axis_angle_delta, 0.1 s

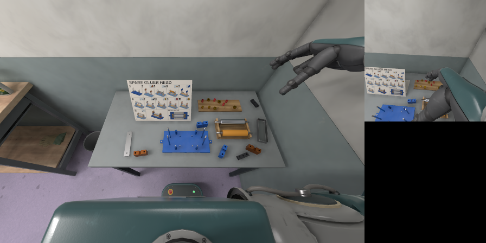R 392 -271 549, 8 56 -83, 97 -23 -6, 96, tips 15 -12 123, 23 106 124, 6 106 125, -10 40 66, -21 39 60. Base. Head 0 60. Camera 119 -6 772, 51 0 -86, 0 -100 0

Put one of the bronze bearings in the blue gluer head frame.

position: 0.0 3.3 -0.1; rotation: -0.16 -0.12 0.98 7.5; thumb: 0.0 0.0 0.0; index: 0.0 0.0 0.0; middle: 0.0 0.0 0.0; ring: 0.0 0.0 0.1; little: 0.0 0.0 0.0
